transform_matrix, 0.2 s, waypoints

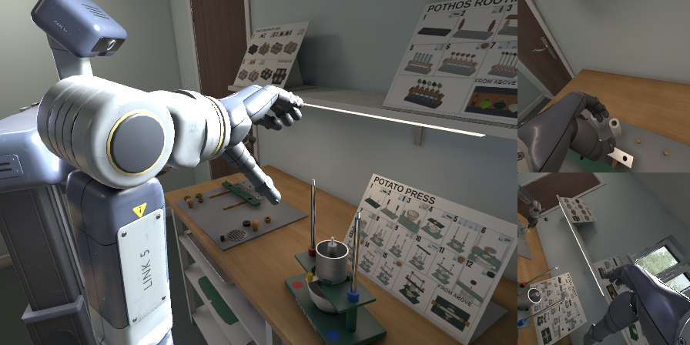R 321 -359 539, 67 23 -71, 36 73 58, 96, tips 15 -12 123, 21 106 124, 4 106 125, -13 107 122, -28 104 102. L 545 600 125, 33 -19 -92, -48 -88 1, 37, tips 15 -21 124, 24 -73 125, 7 -73 125, -10 -41 67, -21 -39 60. Base. Camera 192 -739 675, 25 90 -37, 96 -28 -6
right matrix: -0.652 0.358 0.668 0.321 0.639 0.733 0.231 -0.359 -0.408 0.578 -0.707 0.539; gripper: 0.096; thumb: 0.015 -0.012 0.123; index: 0.021 0.106 0.124; middle: 0.004 0.106 0.125; ring: -0.013 0.107 0.122; little: -0.028 0.104 0.102
left matrix: 0.812 -0.481 0.332 0.545 -0.443 -0.877 -0.188 0.600 0.381 0.006 -0.924 0.125; gripper: 0.037; thumb: 0.015 -0.021 0.124; index: 0.024 -0.073 0.125; middle: 0.007 -0.073 0.125; ring: -0.010 -0.041 0.067; little: -0.021 -0.039 0.060
base: 0.000 0.000 0.000

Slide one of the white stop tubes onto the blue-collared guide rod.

right matrix: -0.650 0.369 0.664 0.320 0.644 0.731 0.225 -0.360 -0.403 0.574 -0.713 0.539
left matrix: 0.831 -0.426 0.358 0.539 -0.389 -0.904 -0.175 0.644 0.399 0.006 -0.917 0.120; index: 0.023 -0.073 0.125; middle: 0.007 -0.072 0.125
